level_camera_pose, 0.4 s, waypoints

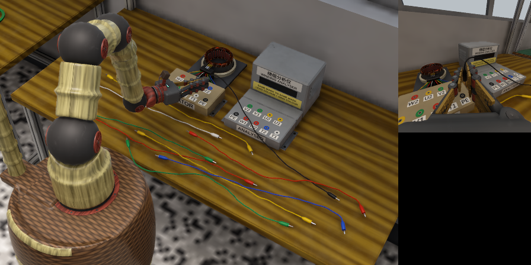R 22 1356 1521, 85 13 51, 52 -4 -85, 10. Base. Camera 1511, 0 73 68, 100 -1 0
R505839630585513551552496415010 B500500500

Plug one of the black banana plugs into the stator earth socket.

R507851632578502563563501422000
